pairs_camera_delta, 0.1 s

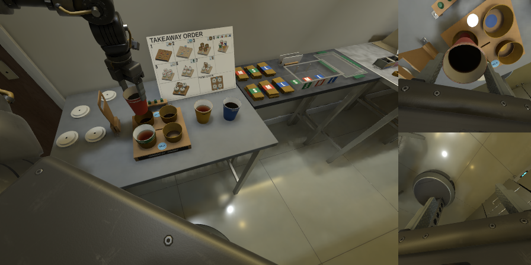R 578 197 250, 0 61 80, 92 31 -24, 110. L -236 -144 586, -1 61 79, 86 40 -30, 75. Base. Head 23 53. Camera 1378, 0 -61 -80

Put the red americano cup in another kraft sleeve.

R: position x=+0 y=+0 z=+0 | L: position x=+0 y=+14 z=+18 grip=-2 | base forward=+0 left=+0 turn_left=+0.0
